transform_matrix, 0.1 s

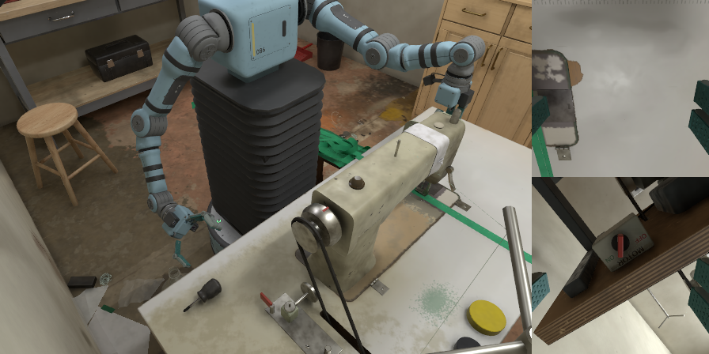R 308 -450 685, 100 0 0, 0 82 58, 120. L 552 232 871, 0 0 -100, 0 100 0, 120. Camera 894 -698 1509, -56 46 -68, 65 76 -3
right matrix: -0.002 0.002 1.000 0.308 0.577 0.817 -0.001 -0.450 -0.817 0.577 -0.003 0.685; gripper: 0.120
left matrix: -1.000 0.000 0.000 0.552 0.000 1.000 0.000 0.232 0.000 0.000 -1.000 0.871; gripper: 0.120

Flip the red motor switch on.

right matrix: -0.001 0.001 1.000 0.305 0.578 0.816 0.000 -0.450 -0.816 0.578 -0.001 0.685
